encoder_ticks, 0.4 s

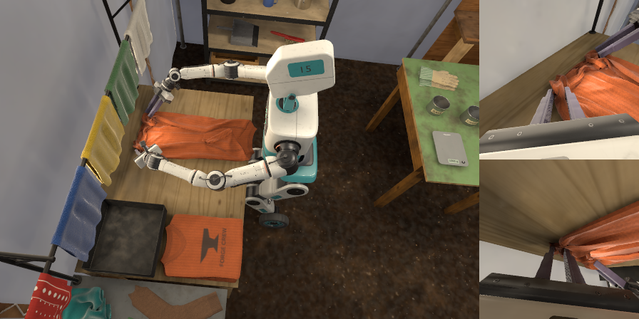R joints 70 18 -59 37 93 -48 -39, 767 -119 830, 53 56 -64, -67 74 9, 25. L joints 73 19 -72 39 -78 43 -37, 764 108 826, 53 -55 -64, -66 -74 9, 30. Torso joints 281. Base. Camera 264 866 2304, -1 -46 -89, -99 -9 6
2846,2251,1372,2468,3105,1499,1606,25,2879,2266,1229,2489,1166,2541,1631,30,281,0,0,2048

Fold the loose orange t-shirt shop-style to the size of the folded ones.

2846,2274,1358,2513,3085,1501,1653,25,2885,2296,1209,2546,1143,2529,1684,30,281,0,0,2048
